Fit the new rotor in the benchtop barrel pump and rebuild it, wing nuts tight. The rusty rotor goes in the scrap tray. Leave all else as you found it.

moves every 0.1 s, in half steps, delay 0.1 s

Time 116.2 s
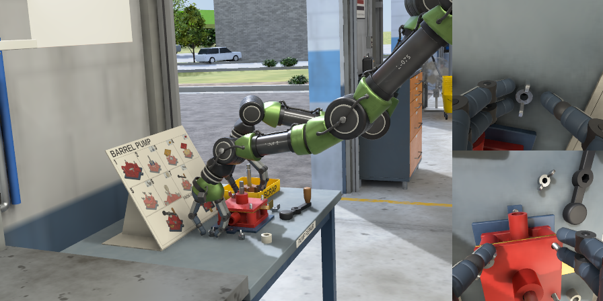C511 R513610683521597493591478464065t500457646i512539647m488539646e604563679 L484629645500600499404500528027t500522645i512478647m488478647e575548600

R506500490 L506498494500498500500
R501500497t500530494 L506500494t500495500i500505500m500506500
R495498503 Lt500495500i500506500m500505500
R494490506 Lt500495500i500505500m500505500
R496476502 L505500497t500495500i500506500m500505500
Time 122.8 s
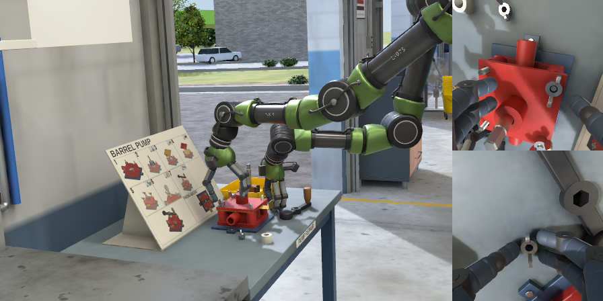C511 R532629694500600500539500408021t500481644i512519646m488519645e625571679 L500609664522597491410524536076t500551644i512458647m488458646e575541612

Rt500498501 L548498463
L527498445t500496501
L501500438t500495500
L471500447t500495500
L448500467
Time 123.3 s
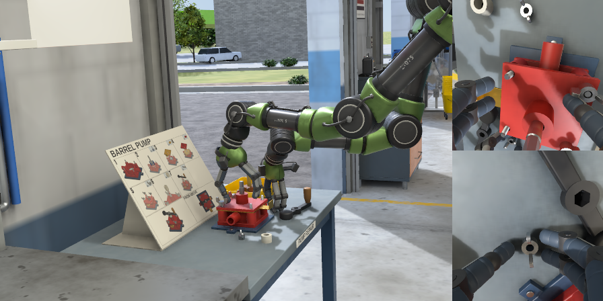C511 R532629695500600500539500408027t500477645i512521646m488522646e625571679 L506609658522597491410523536070t500545645i512457647m488458646e580550606

L441500496
L445500525
L469500548t500504500
L497498558t500505500
L530498552t500505500
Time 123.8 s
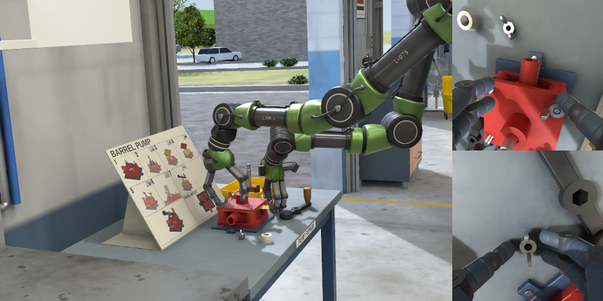C511 R531629694500600500539500408027t500477645i512521646m488522646e625571679 L497610658522597491410524536066t500540645i512457647m488458646e573541609

L553496535
L564496504t500502501
R504498498 L559498475
L537498451
L510500438t500496500
